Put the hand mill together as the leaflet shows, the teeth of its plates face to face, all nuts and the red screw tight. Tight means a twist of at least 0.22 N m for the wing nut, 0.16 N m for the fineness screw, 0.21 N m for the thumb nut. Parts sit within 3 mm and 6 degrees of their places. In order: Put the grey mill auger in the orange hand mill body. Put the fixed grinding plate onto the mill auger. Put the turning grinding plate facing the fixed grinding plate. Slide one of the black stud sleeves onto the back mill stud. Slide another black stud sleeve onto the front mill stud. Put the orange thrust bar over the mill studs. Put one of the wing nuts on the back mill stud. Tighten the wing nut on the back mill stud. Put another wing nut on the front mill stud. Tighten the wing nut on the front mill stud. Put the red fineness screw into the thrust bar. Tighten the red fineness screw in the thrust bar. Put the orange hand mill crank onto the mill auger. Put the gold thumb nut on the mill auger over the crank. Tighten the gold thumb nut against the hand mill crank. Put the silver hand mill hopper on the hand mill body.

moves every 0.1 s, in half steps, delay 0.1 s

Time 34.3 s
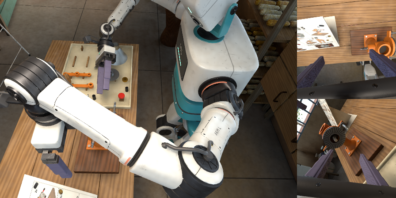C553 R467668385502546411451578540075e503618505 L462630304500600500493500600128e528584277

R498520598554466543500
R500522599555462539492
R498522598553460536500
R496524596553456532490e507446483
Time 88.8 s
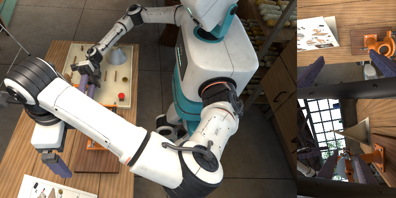C553 R452664363502500400519598500047e496644487 L462630304500600500493500600128e528584277

R500502500497500608500e511528497
R502500501497500608500
R500500500496500604500
R500500500496500583500
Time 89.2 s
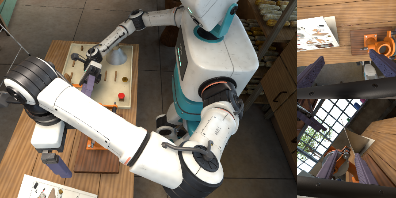C553 R452664363502500400440580499047e499650487 L462630304500600500493500600128e528584277

R500500500499500556500
R500500500499500529500
hold
hold
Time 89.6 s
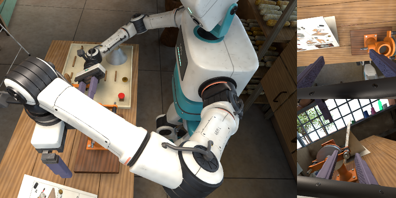C553 R452665363502499400416554498047e501655486 L462630304500600500493500600128e528584277

R500500500500500500460
R500500500500500500460
R500500500500500500460
R500500500500500500461
hold
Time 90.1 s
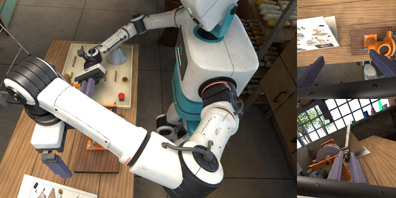C553 R452665363502499400415553498016e501655486 L462630304500600500493500600128e528584277

hold
R500500500501500492500
R500500500502500454500
R501500498504500417500
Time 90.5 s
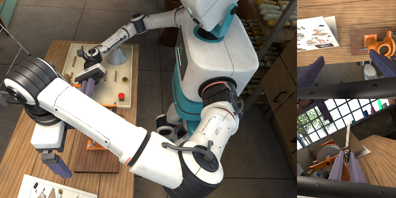C553 R452665363502499400419559498016e501655486 L462630304500600500493500600128e528584277

R501500498503500400500e484464505
R500500500502500396500
R498500499504500396500
R498500499504498396500
